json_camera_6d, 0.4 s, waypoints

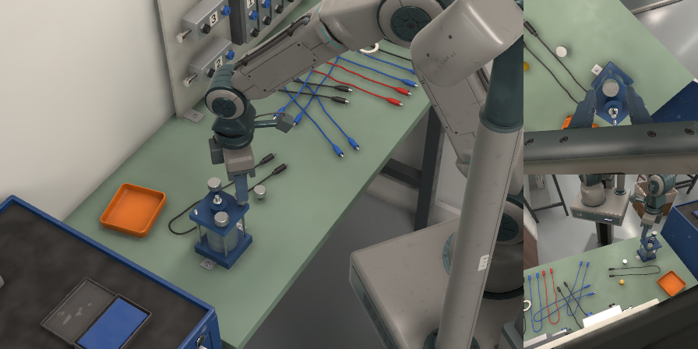R -39 18 1566, 5 68 73, 18 72 -67, 40. Base. Camera 1336, -5 -67 -74
{"arm": {"position": [-0.039, 0.018, 1.566], "rotation": [0.982, -0.167, 0.084, 0.179, 0.717, -0.674], "gripper": 0.040}, "base": [0.000, 0.000, 0.000]}

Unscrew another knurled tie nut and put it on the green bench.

{"arm": {"position": [-0.038, 0.035, 1.585], "rotation": [0.998, -0.065, -0.010, 0.041, 0.733, -0.679], "gripper": 0.040}, "base": [0.000, 0.000, 0.000]}
